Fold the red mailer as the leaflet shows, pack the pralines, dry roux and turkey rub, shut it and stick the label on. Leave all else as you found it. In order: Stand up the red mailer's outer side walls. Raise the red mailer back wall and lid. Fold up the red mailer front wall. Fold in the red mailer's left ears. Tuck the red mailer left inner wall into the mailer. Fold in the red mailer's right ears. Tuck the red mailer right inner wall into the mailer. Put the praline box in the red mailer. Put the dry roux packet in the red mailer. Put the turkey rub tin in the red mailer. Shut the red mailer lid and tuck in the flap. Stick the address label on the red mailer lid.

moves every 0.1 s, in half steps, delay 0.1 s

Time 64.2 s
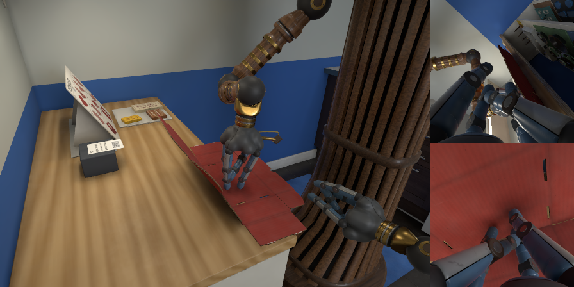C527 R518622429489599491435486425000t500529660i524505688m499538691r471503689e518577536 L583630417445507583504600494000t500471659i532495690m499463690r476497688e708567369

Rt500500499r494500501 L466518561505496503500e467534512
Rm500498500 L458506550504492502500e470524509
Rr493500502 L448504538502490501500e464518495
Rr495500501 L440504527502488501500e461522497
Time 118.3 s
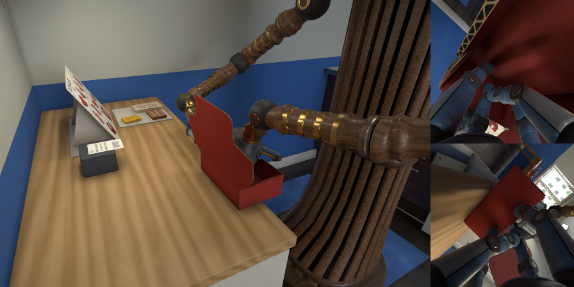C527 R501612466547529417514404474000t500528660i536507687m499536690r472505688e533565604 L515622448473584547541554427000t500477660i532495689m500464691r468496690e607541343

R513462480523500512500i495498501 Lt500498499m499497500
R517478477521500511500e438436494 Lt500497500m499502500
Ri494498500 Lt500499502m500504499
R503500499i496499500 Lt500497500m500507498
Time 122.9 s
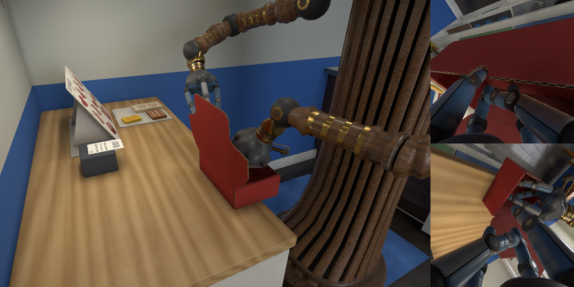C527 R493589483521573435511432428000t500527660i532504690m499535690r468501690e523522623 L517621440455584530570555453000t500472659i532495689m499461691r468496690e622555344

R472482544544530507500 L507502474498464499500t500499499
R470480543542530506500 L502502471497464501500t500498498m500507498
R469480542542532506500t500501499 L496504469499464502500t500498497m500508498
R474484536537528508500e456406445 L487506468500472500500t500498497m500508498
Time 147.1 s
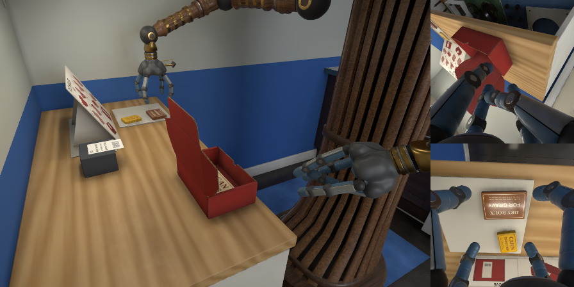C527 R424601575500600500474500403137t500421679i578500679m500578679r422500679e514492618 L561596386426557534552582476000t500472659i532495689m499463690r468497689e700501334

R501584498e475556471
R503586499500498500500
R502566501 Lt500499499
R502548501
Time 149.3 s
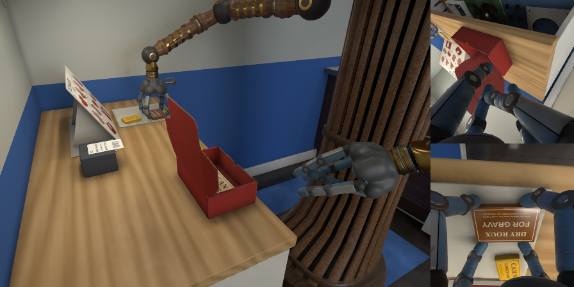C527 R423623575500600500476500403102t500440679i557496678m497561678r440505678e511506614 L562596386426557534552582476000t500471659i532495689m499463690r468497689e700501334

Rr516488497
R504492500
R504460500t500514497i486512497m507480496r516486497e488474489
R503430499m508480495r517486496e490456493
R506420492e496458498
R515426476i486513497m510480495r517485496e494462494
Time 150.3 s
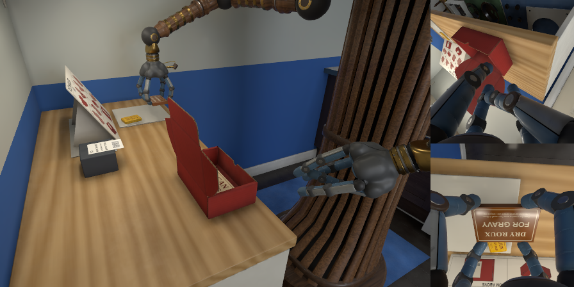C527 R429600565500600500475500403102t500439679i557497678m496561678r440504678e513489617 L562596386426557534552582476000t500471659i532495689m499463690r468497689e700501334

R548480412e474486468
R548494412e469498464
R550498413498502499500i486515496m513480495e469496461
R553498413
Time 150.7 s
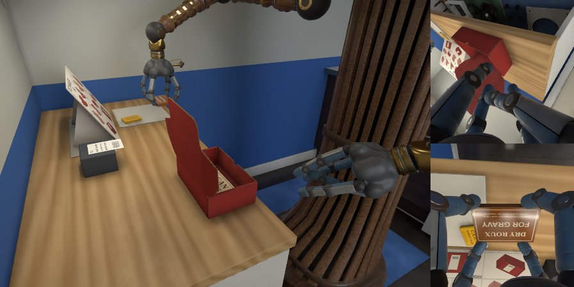C527 R439595545500600500475500403102t500439679i557497678m496561678r440504678e510483613 L561596386426557534552582476000t500471659i532495689m499463690r468497689e700501334

R554498411m514480495
R554498411500502500500e462504448
R555498409e460500443
R555498409m515480495e462504444
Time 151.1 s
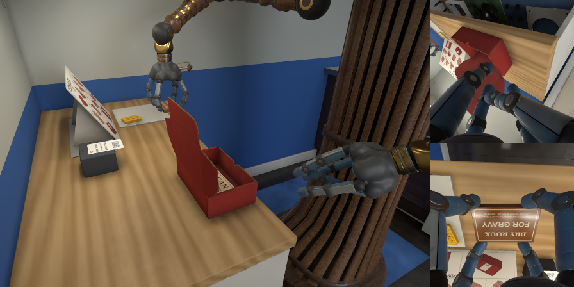C527 R450595526500600500473500404102t500439679i557497678m496561678r440504678e505481606 L561596386426557534552582476000t500471659i532495689m499463690r468497689e700501334

R555498409498502499500e459508436
R555500409e460510434
R556500407e460514429
R555500409498502499500e462514426
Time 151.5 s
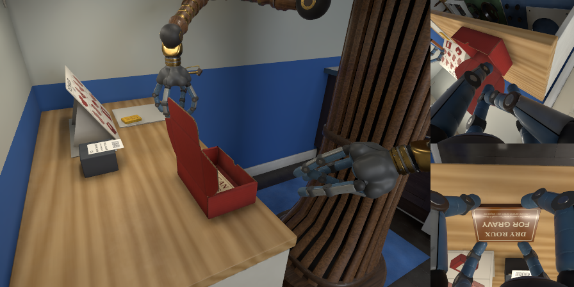C527 R462594505500600500472500404102t500439679i557497678m496561678r440504678e498481595 L562596386426557534552582476000t500471659i532495689m499463690r468497689e700501334

R555500409e463510420
R553500408
R553498408
R550500409e470520412
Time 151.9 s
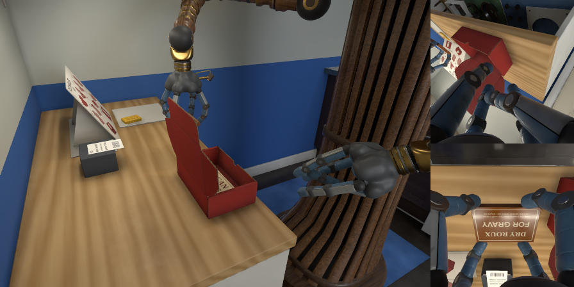C527 R473594485500600500471500404102t500439679i557497678m496561678r440504678e491482580 L561596386426557534552582476000t500471659i532495689m499463690r468497689e700501334

R549502406e472518406
R549504404e475522397
R549504404e481520395
R547504403e485524395
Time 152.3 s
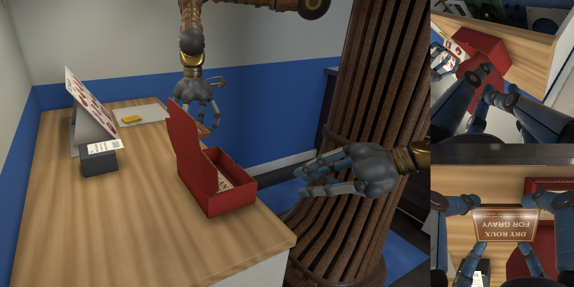C527 R484595464500600500471500404102t500439679i557497678m496561678r440504678e486484561 L562596386426557534552582476000t500471659i532495689m499463690r468497689e700501334

R545506406e491526398
R543508410e496524401
R540510415e500526405
R535514421e504528412
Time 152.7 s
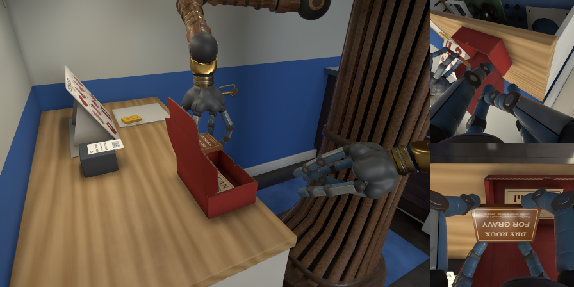C527 R494596443500600500471500404102t500439679i557497678m496561678r440504678e484488540 L562596386426557534552582476000t500471659i532495689m499463690r468497689e700502334

R533532429
R528542442
R516526470
hold
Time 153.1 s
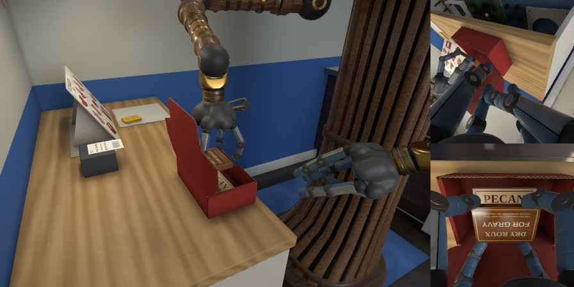C527 R500602426500600500471500404102t500439679i557497678m496561678r440504678e485494523 L562596385426557534552582476000t500471659i532495689m499463690r468497689e700501334

hold
hold
R501532503500502500500
R503562504e504544484
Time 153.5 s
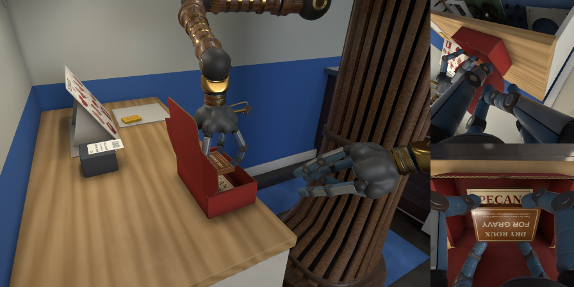C527 R501603425500600500471500404102t500439679i557497678m496561678r440504678e485495522 L562596386425557534552582476000t500471659i532495689m499463690r468497689e700501334

R504564505e505542482
R503550504e504532488
R504540502e504528488
R503530504t499511498i489506498m507484497r514493498
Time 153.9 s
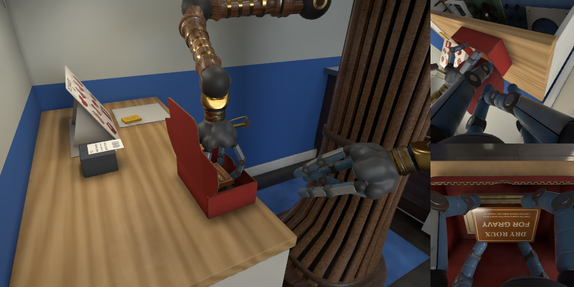C527 R501616425500600500470500404102t500439679i557497678m496561678r440504678e486502520 L562596385426557534552582476000t500471659i532495689m499463690r468497689e700501334

R503516504t500504499i496504499m504495499r504496499
Rt500499500i501500500m500501500r499500500
Rt500499500r499499500
Rt500498500i502501500m501502500r498499500
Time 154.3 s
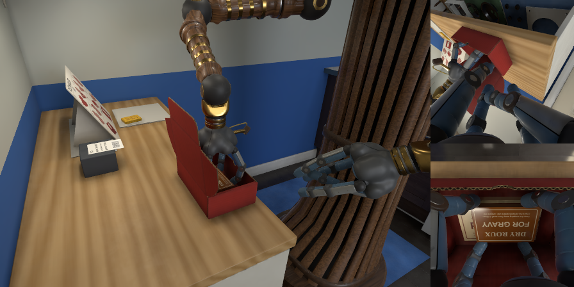C527 R501620425500600500470500404103t500439679i558496678m496561678r439505678e486505519 L562596385425557534552582476000t500471659i532495689m499463690r468497689e700501334

Rt500498500i503502500m501502500r498499500
Rt500494500i508502500m502506500r494498500
Rt500488500i516504501m504513501r487496501
Rt500491500i513503501m504514500r489496501
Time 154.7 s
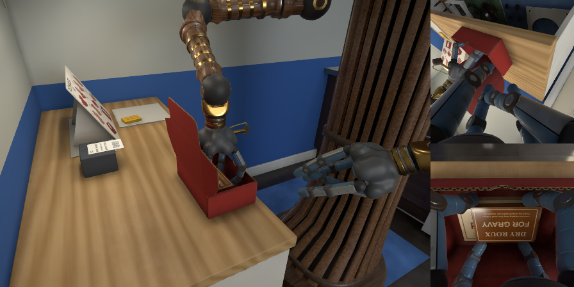C527 R501620425500600500470500404110t500435679i562496678m496564678r436505678e486505519 L562596385425557534552582476000t500471659i532495689m499463690r468497689e700501334

Rm504512500r492497501
Ri504501500m502503500r498498500
Ri503501500m500498500r501499500
Ri503501500m499496500
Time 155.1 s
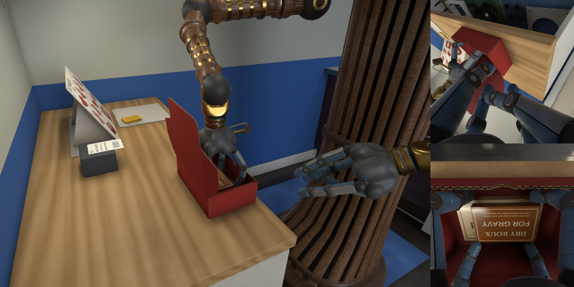C527 R501620425500600500470500405132t500426679i573500679m501577679r425500679e486505519 L562596385425557534552582476000t500471659i532495689m499463690r468497689e700501334

hold
hold
R501458503i502499500
R501418503e496458507
R501412507i500499500e496452512
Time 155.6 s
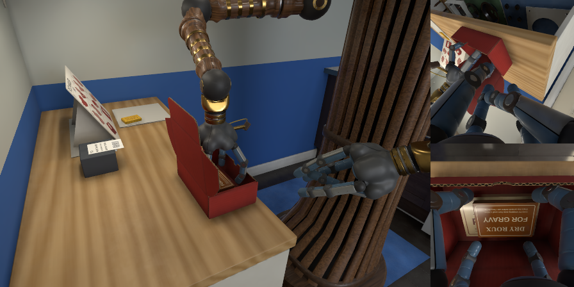C527 R501613425500600500470500405129t500426679i575501679m500574679r426500679e486503520 L562596385425557534552582476000t500471659i532495689m499463690r468497689e700501334

R499428515i498500500e496460516 Le479496489
R485442546i498500500e495462540
R475452577t500501500i498500500m500499500
R468466596t500503500i496500500m500495500r504500500
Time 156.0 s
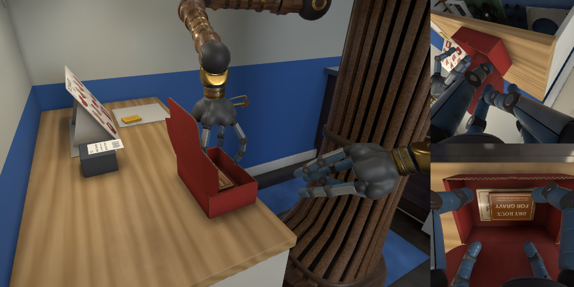C527 R499598432500600500470500404129t500426679i574500679m500574679r426500679e484491527 L562596385425557534552582476000t500471659i532495689m499463690r468497689e700501334

R467482602i498500500m500497500r503500500e498484594
R463490600i497500500m500496500r503500500e503486590
R462494598t500506499i491500499m500491499r509500499e507486585
R463498600t500501500i499500500m500499500r501500500e511492583
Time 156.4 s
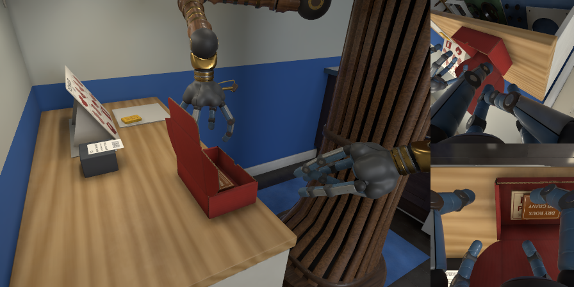C527 R491594453500600499471499404122t500429679i571500679m500570679r429500679e484485549 L562596386425557534552582476000t500471659i532495689m499463690r468497689e700501334

R460498601t500506500i493500500m500493500r507500500e514494584
R458500600t500502500i499500500m500500501r500500501e517494579
R459502598t500503500i495500500m500495500r505500500e520496574
R457500595i499500500m500501500r500500499e523498573
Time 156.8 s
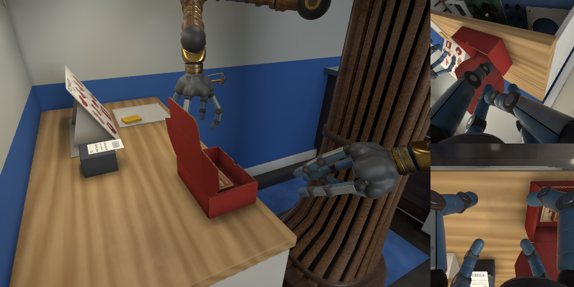C527 R482593475500600500471500404111t500434678i565500679m500565679r435500679e488482570 L562596386425557534552582476000t500471659i532495689m499463690r468497689e700501334

R453500593500498500500r500500499e524498562
R447502587502496501500m500501500r499500500e521502554
R442502585502496501500e520502544
R435502581500494500500e517506536
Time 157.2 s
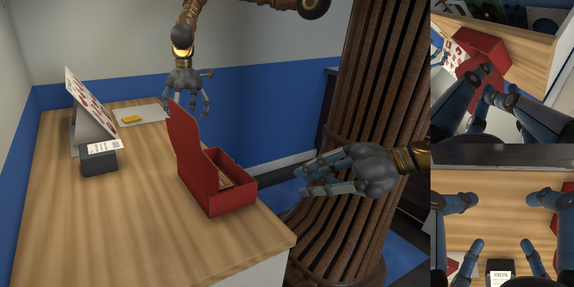C527 R471593495500600500473500404111t500435679i564500679m500565679r435500679e494480587 L562596386425557534552582476000t500471659i532495689m499463690r468497689e700501334

R429502575500494500500e514512530
R423500573502494501500e507514517
R421502569502494501500e503516511
R417502567501494503500e500520504
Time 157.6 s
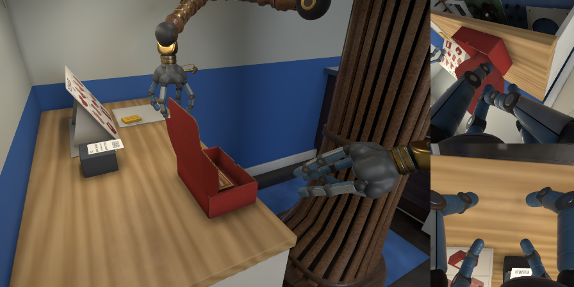C527 R454593511501600500478500403111t500435679i564500679m500565679r435500679e499481597 L562596386426557534552582476000t500471659i532495689m499463690r468497689e700501334

R417504567501494503500e495526497
R415504566502494501500e491528491
R415502563499494502500e488524485
R415502562499494502500e484526478
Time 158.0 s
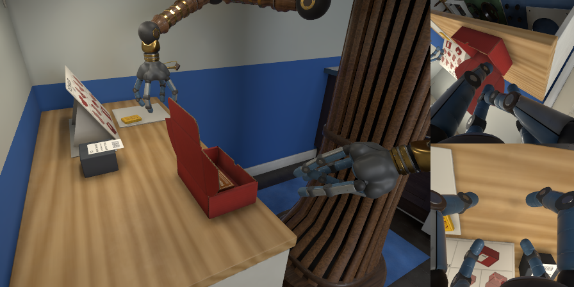C527 R435594526501600500483500402111t500435679i564500679m500565679r435500679e501485600 L562596386426557534552582476000t500471659i532495689m499463690r468497689e700501334

R417502563501494503500e479530471
R420504562501496503500e478534468
R424504562501496503500e479534466
R429512562e476540460
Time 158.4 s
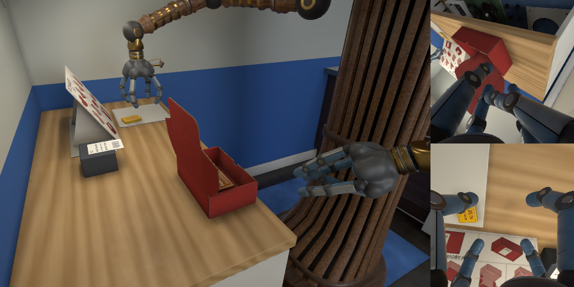C527 R416594540501600499487499401111t500435679i564500679m500565679r435500679e499490598 L561596386426557534552582476000t500471659i532495689m499463690r468497689e700501334

R429518562e472542451
R432528561
R439532556
R466520534
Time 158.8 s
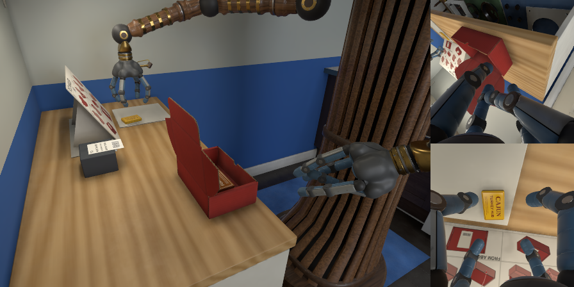C527 R400599553501600499488499401111t500435679i564500679m500565679r435500679e496498592 L561596386426557534552582476000t500471659i532495689m499463690r468497689e700501334

R492506511
hold
hold
R504500497
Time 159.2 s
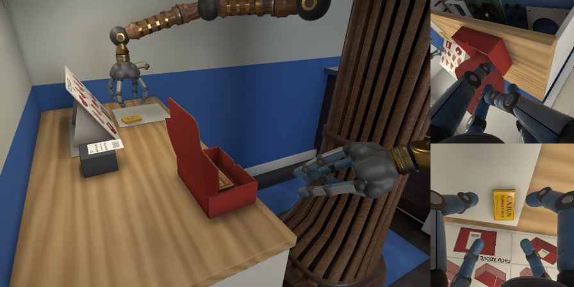C527 R397601556501600500488500401111t500435679i564500679m500565679r435500679e494501589 L562596386426557534552582476000t500471659i532495689m499463690r468497689e700501334

hold
R505500496
R505500494
hold
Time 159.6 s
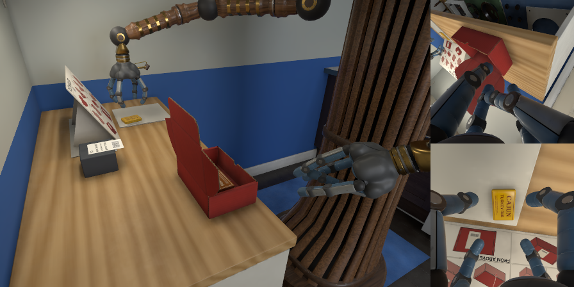C527 R397601556500600500488500401111t500435679i564500679m500565679r435500679e494501590 L561596386426557534552582476000t500471659i532495689m499463690r468497689e700501334

hold
hold
R503544499500498500500i501500500m500501500r499500500e484534458
R502584496e481560445
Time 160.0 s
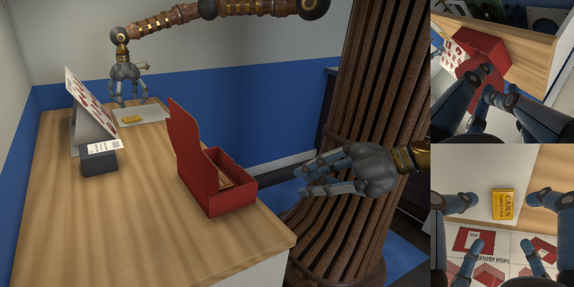C527 R397602555500600500488500401111t500435679i564500679m500565679r435500679e494501589 L562596386426557534552582476000t500471659i532495689m499463690r468497689e700501334

R503590495e487568448
R504572500e488556453
R504552500501498503500
R506538501
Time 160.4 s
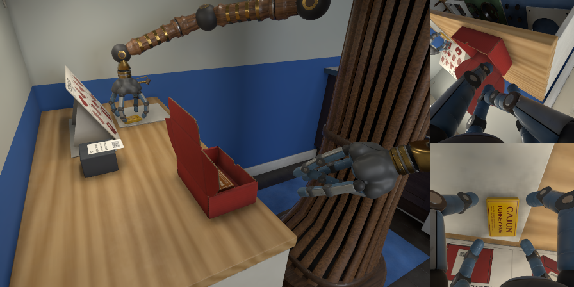C527 R397619555501600500489500401111t500435679i565500679m500565679r435500679e493512584 L561596386426557534552582476000t500471659i532495689m499463690r468497689e700501334

R504520500
R504506500
hold
Rt500502500i498500500m500497500r503500500
Rt500508500i492500500m500492500r508500500
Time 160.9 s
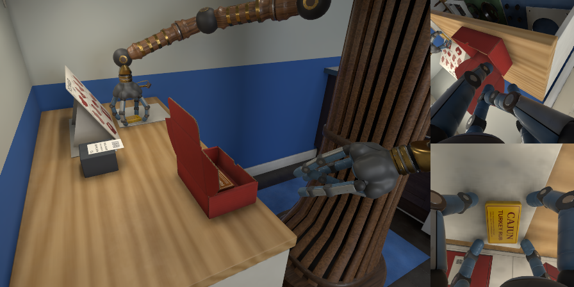C527 R397623555500600500489500401111t500435679i565500679m500565679r435500679e493515583 L562596386426557534552582476000t500471659i532495689m499463690r468497689e700501334

Rt500512500i488500500m500488500r512500500
Rt500512500i488500500m500488500r512500500
Rt500512500i488500500m500488500r512500500
Rt500511500i489500500m500488500r512500500
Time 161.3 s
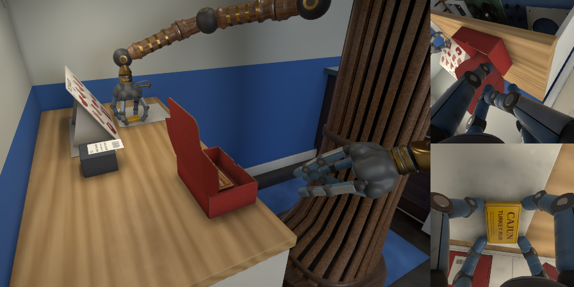C527 R397623555500600500489500401087t500448679i555500679m500554679r446500679e493515583 L562596386426557534552582476000t500471659i532495689m499463690r468497689e700501334

Rt500502499i497500499m500497499r502500499
Rt500506497i489499497m500488496r510501497
Rt500512495i480498494m499480493r518501494
Rt500515495i478498493m499478493r521502493
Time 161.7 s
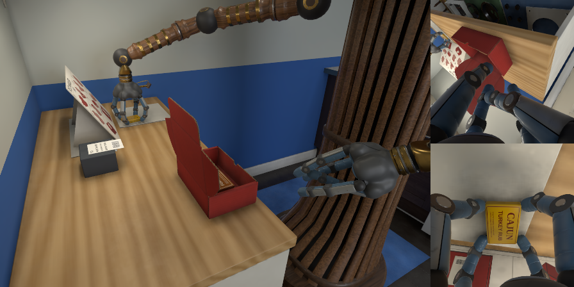C527 R397623555500600500489500401081t500450678i552501678m501551678r450499678e493515583 L562596386426557534552582476000t500471659i532495689m499463690r468497689e700501334

Rm497480493r517503494
Rt500515495i485493495r513507496
Rt500514496i487490496m495480494
Ri487488496m492483495r512509496
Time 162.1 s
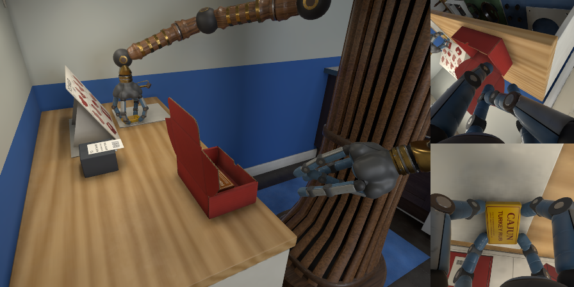C527 R397623555500600500489500401077t500451678i547506677m505547677r454496677e493515583 L562596386426557534552582476000t500471659i532495689m499463690r468497689e700501334

hold
R505496498i487487496m491484495r513510496
R504466497
R503432499t500515495i487485496m490484495r513511496
R509418496e495456502
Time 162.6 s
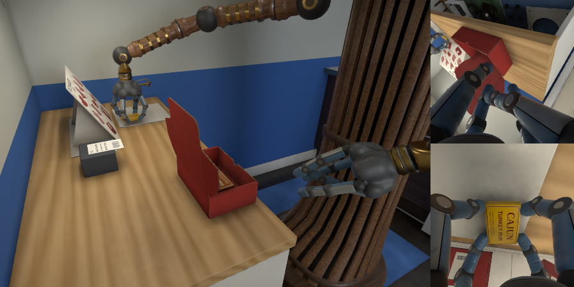C527 R397618555500600500489500401077t500451678i547505677m504547677r454496677e493513584 L561596386426557534552582476000t500471659i532495689m499463690r468497689e700501334

R517422484i486483495m488483495r513512496e494452499
R532428460
R549436438
R562450426m487484494r513514495e496464498
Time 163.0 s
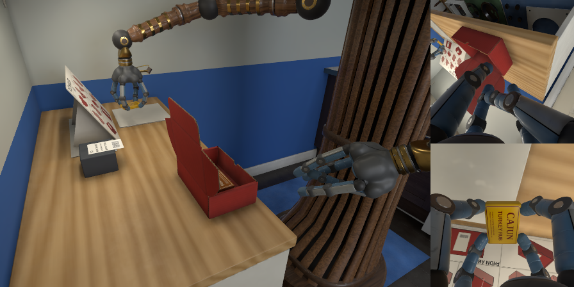C527 R402602548499600500489500401077t500451678i547504677m504547677r454496677e495500591 L562596386426557534552582476000t500471659i532495689m499463690r468497689e700501334

R566462422e496468491
R570478424499502497500m486483494e494478486
R572490427499506497500e494488486
R577498432499506497500m485483494r513515495e492494485
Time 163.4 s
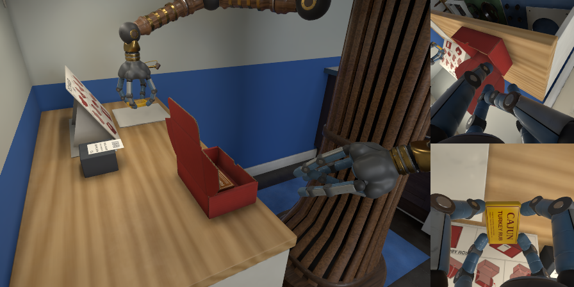C527 R416595532499600501488501401077t500451678i547504677m504547677r454497677e497491594 L562596386426557534552582476000t500471659i532495689m499463690r468497689e700501334

R581498436498506499500e491492484
R587500437498506499500e492490485
R590498437498506499500e491490482
R592498438499508497500e488492476
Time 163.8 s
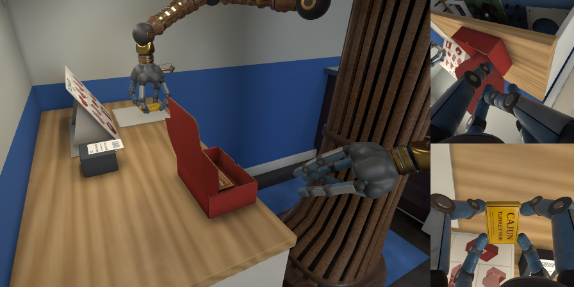C527 R434595518499600500483500401077t500451678i547504677m504547677r454497677e497486595 L561596386426557534552582476000t500471659i532495689m499463690r468497689e700501334

R593500438499508497500e488494476
R592500438498506499500e485498469
R591500435499506497500e481500463
R587500433499506497500e479500455
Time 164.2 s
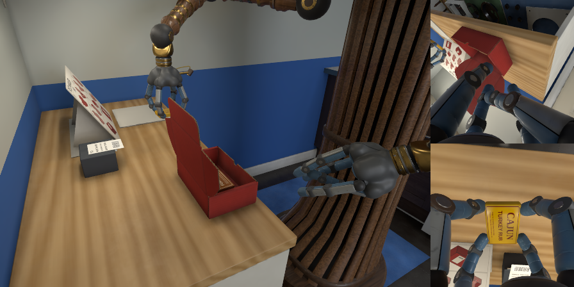C527 R454594504499600500477500403077t500451678i547504677m504547677r454497677e497482593 L562596386426557534552582476000t500471659i532495689m499463690r468497689e700501334

R583500428498506499500
R576500425500506500500
R568498423501506498500e469512430
R560500416499504497500e469512418
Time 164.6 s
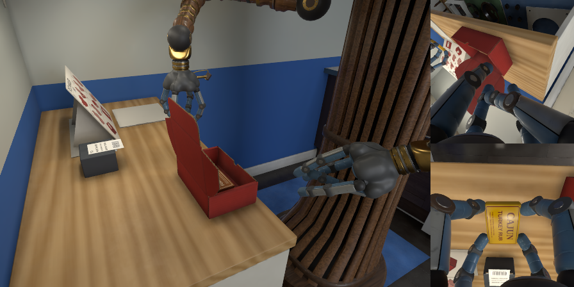C527 R471594488499600500472500404077t500451678i547504677m504547677r454497677e493481584 L562596386426557534552582476000t500471659i532495689m499463690r468497689e700501334

R553502413498502499500e471516414
R550502409e473518409
R550502404e475524401
R550504402e479528398
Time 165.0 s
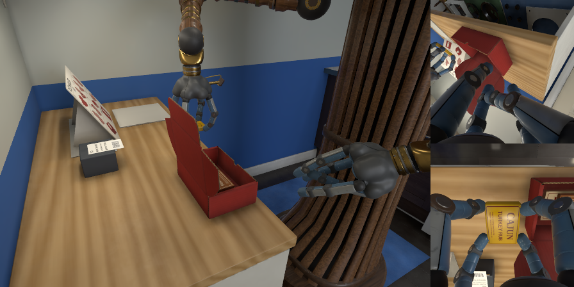C527 R483594468500600500471500404077t500451678i547504677m504547677r454497677e487482567 L561596386426557534552582476000t500471659i532495689m499463690r468497689e700501334

R547504403e484524397
R544506403e490524395
R543506405e495524398
R542510411e499528402
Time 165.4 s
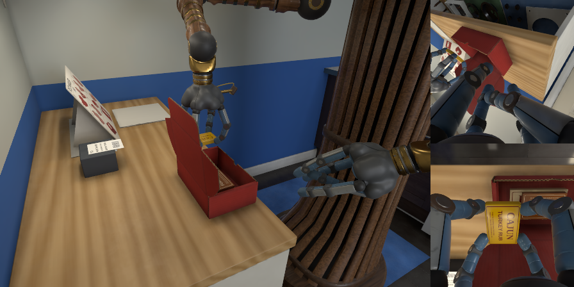C527 R493596446500600500471500404077t500451678i547504677m504547677r454497677e484486546 L562596386426557534552582476000t500471659i532495689m499463690r468497689e700501334

R538514419e504528407
R532528426e506538415
R528542438e509546423
R517530464
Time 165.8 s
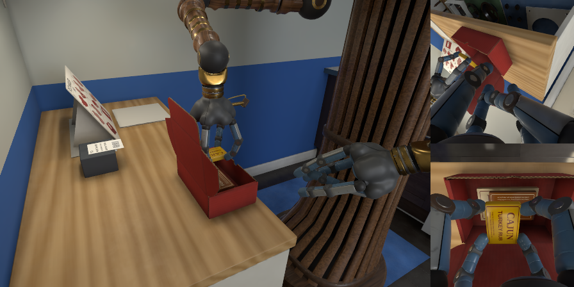C527 R500600428500600501471501404077t500451678i547504677m504547677r454497677e485491526 L562596385425557534552582476000t500471659i532495689m499463690r468497689e700501334

hold
R500498504
hold
hold
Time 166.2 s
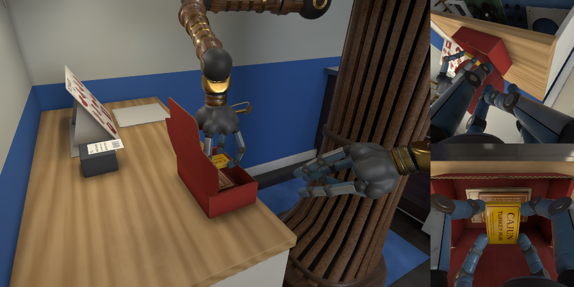C527 R502603425500600500471500404077t500451678i547504677m504547677r454497677e485494521 L562596386426557534552582476000t500471659i532495689m499463690r468497689e700501334

hold
R500500504
R499500506
R501500507
R502500505500502500500
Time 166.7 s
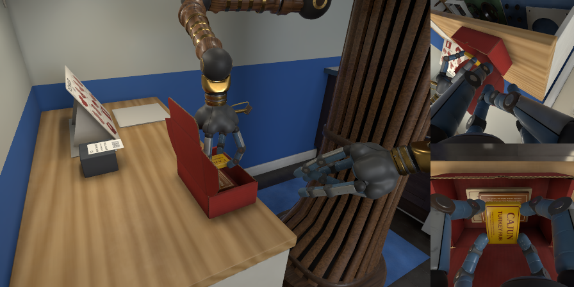C527 R501603425500600500471500404077t500451678i547504677m504547677r454497677e485494522 L562596385425557534552582476000t500471659i532495689m499463690r468497689e700501334

hold
R501500503500500500500
R501506503
R501526503
